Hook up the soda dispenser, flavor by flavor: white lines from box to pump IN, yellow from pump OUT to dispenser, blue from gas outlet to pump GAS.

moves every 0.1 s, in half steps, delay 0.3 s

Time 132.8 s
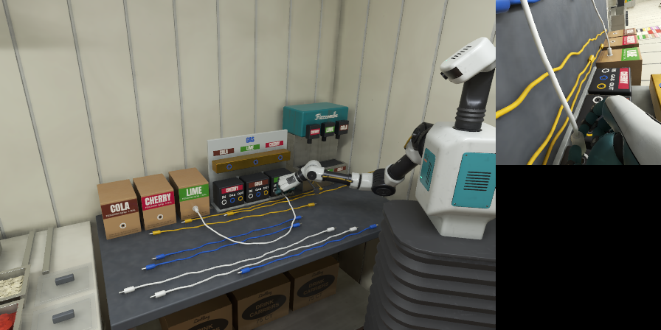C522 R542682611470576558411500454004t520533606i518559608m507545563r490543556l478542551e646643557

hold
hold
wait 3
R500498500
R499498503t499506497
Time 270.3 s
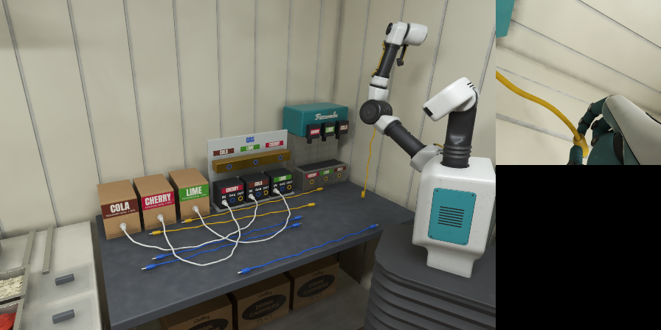C522 R667503614564516575428478566004t518533606i520558608m507546563r490543555l478542551e627567558

Rt502510495i497489493
Rt502507497i502492496m499500500
hold
Rt501507497
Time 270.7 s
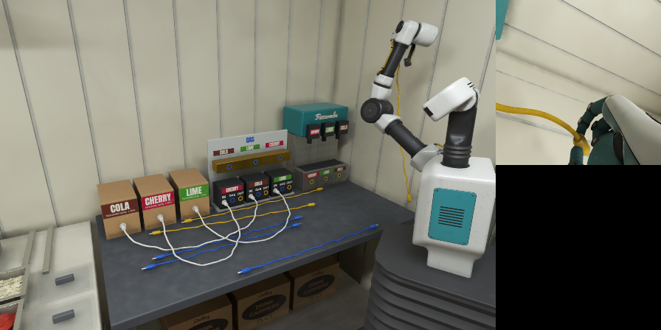C522 R669502610561515578426476563004t518533606i518558608m507546562r490543555l478542551e627567557

R504496492t500507497
hold
hold
hold
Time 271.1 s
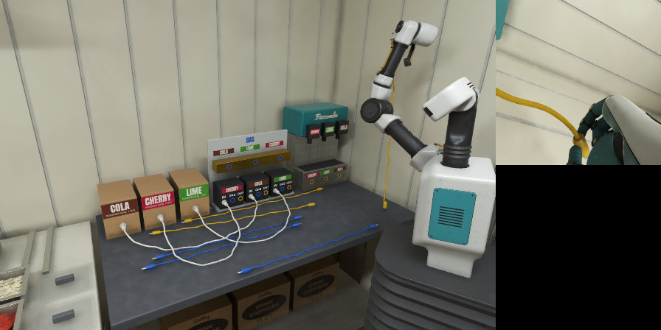C522 R669502610561516578426476563005t519533606i519559608m506546562r490543555l478542551e627566557

hold
hold
hold
hold
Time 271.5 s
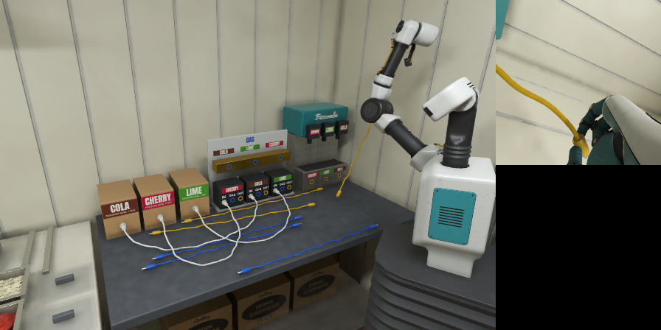C522 R669502610561516578426476563005t519533607i519559608m506545562r490543555l478542551e627566557

hold
hold
hold
hold
